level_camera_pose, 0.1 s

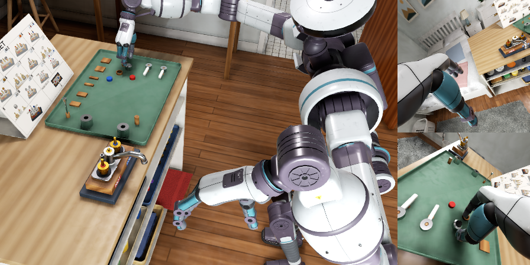R -249 1031 1551, 0 100 0, -30 0 -96, 24, tips 22 27 153, 22 89 155, 9 54 93. L 83 698 488, -1 100 0, 100 1 -6, 119, tips 21 14 152, 30 -130 154, 6 -130 154. Camera 1927, 4 68 73, 100 -6 0
R438758638500600500470500404024t500500500i500500500m500500500 L521675372499600500600501494119t500500500i500500500m500500500

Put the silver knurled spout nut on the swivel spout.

R438759637500600500470500404024
